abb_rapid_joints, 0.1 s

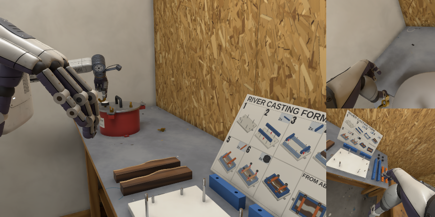R joints -37 71 81 123 89 -98 14, 343 -480 348, 0 0 -100, 100 0 0, 96, tips 15 -12 123, 21 106 124, 4 106 125, -13 107 122, -28 104 102. L joints 125 113 -120 108 41 -95 86, 308 683 157, 0 0 -100, 3 -100 0, 31, tips 10 -17 124, 15 -81 125, 6 -43 74, -10 -41 66, -21 -39 60. Torso joints 696. Camera 457 -822 450, 11 96 -24, 99 -12 -2
T_ROB_R: MoveAbsJ [-36.9,70.7,80.9,122.9,88.9,-98.0,13.9], vmax, fine, tool0;
T_ROB_R: g_MoveTo 96.0;
T_ROB_R: Set_thumb [14.9,-12.0,123.1];
T_ROB_R: Set_index [21.1,105.7,124.2];
T_ROB_R: Set_middle [3.9,106.3,125.3];
T_ROB_R: Set_ring [-12.5,106.7,121.6];
T_ROB_R: Set_little [-28.1,104.4,102.2];
T_ROB_L: MoveAbsJ [124.9,113.1,-120.0,107.7,41.4,-94.7,85.6], vmax, fine, tool0;
T_ROB_L: g_MoveTo 30.6;
T_ROB_L: Set_thumb [9.7,-16.7,124.1];
T_ROB_L: Set_index [14.8,-81.2,125.1];
T_ROB_L: Set_middle [6.4,-43.3,74.2];
T_ROB_L: Set_ring [-9.6,-40.5,65.8];
T_ROB_L: Set_little [-21.4,-39.5,59.6];
Set_torso [695.9];

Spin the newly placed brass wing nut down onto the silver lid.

T_ROB_R: MoveAbsJ [-36.9,70.6,80.9,122.8,88.9,-98.0,13.8], vmax, fine, tool0;
T_ROB_L: MoveAbsJ [124.4,112.5,-120.9,111.2,41.7,-96.8,89.3], vmax, fine, tool0;
T_ROB_L: g_MoveTo 31.5;
T_ROB_L: Set_thumb [17.7,-15.7,124.1];
T_ROB_L: Set_index [14.8,-81.6,125.9];
T_ROB_L: Set_middle [6.4,-43.4,74.3];
T_ROB_L: Set_ring [-9.6,-40.6,65.1];
T_ROB_L: Set_little [-21.3,-39.5,59.7];
